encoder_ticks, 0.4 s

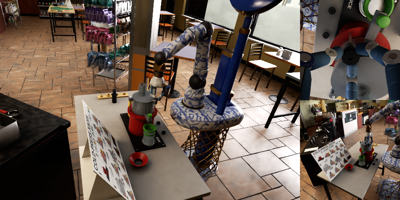R joints -4 -1 8 123 0 58 24, 380 66 275, 0 0 -100, 98 -21 0, 25, tips 0 -20 146, 21 6 146, -14 12 147. Torso joints 490. Base. Camera 834 1051 878, -34 -80 -50, -94 34 9
2007,2042,2140,3445,2048,2705,2318,25,0,-20,146,21,6,146,-14,12,147,490,0,0,2048

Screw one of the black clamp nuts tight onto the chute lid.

2007,2021,2139,3408,2051,2762,2317,36,0,-27,146,24,11,147,-22,15,146,490,0,0,2048
